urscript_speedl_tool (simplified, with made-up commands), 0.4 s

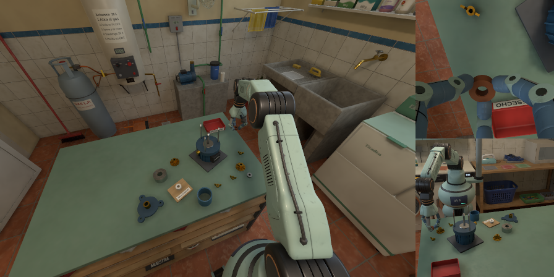R 165 598 688, 0 100 -1, -94 0 35, 23, tips 0 -22 146, 15 9 146, -16 9 146. Base. Camera 1573, 0 71 70, 100 0 0

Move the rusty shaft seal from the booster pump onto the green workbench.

speedl(in_tool([-0.030, -0.023, 0.251, 0.00, 0.00, 0.00]), a=5)
rq_move(240)
set_thumb([0.000, 0.000, 0.000])
set_index([0.000, 0.000, 0.000])
set_middle([0.000, 0.000, 0.000])
set_base([0.000, 0.000, 0.000])
